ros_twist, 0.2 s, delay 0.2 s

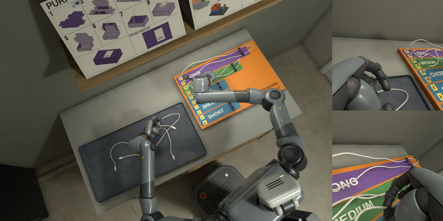R 648 -274 97, -1 1 -100, 26 -97 -1, 0, tips 18 38 107, 24 50 109, 6 45 63, -14 43 56. L 599 79 114, -35 -68 -64, -93 32 18, 9, tips 17 -28 107, 26 -65 109, 6 -44 75, -13 -40 67. Base. Camera 286 218 1508, 25 -14 -96, -63 -77 -5

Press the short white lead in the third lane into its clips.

right_twist: {linear: {x: 0.001, y: 0.011, z: -0.051}, angular: {x: 0.00, y: 0.00, z: 0.12}}
right_gripper: {position: 0.000}
right_thumb: {thumb_x: 0.000, thumb_y: 0.000, thumb_z: 0.000}
right_index: {index_x: 0.000, index_y: 0.000, index_z: 0.000}
right_middle: {middle_x: 0.000, middle_y: 0.000, middle_z: 0.000}
right_ring: {ring_x: 0.000, ring_y: 0.000, ring_z: 0.000}
left_twist: {linear: {x: 0.000, y: 0.000, z: 0.000}, angular: {x: 0.00, y: 0.00, z: 0.00}}
left_gripper: {position: 0.009}
left_thumb: {thumb_x: 0.000, thumb_y: 0.000, thumb_z: 0.000}
left_index: {index_x: 0.000, index_y: 0.000, index_z: 0.000}
left_middle: {middle_x: 0.000, middle_y: 0.000, middle_z: 0.000}
left_ring: {ring_x: 0.000, ring_y: 0.000, ring_z: 0.000}
cmd_vel: {linear: {x: 0.000, y: 0.000}, angular: {z: 0.00}}
